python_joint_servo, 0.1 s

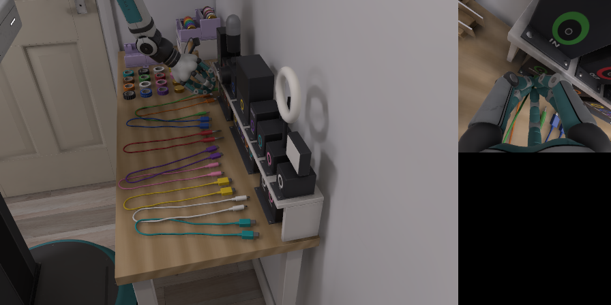R joints -36 70 90 55 -32 86, 658 296 62, 72 -3 -70, -25 -94 -22, 9, tips 0 -13 145, 10 -4 144, 7 10 144, -8 11 145, -13 -5 145. Torso joints 820. Base. Camera 469 -896 682, 16 78 -60, 97 -22 -2
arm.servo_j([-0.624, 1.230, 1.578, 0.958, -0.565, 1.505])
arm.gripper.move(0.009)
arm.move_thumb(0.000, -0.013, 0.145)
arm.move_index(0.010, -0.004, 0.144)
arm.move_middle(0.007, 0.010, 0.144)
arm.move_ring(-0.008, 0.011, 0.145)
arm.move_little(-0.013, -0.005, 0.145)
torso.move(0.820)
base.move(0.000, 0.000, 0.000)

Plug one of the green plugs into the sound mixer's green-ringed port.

arm.servo_j([-0.632, 1.234, 1.589, 0.912, -0.629, 1.558])
arm.gripper.move(0.000)
arm.move_thumb(0.000, -0.011, 0.144)
arm.move_index(0.008, -0.003, 0.143)
arm.move_middle(0.005, 0.007, 0.142)
arm.move_ring(-0.005, 0.006, 0.143)
arm.move_little(-0.010, -0.003, 0.143)
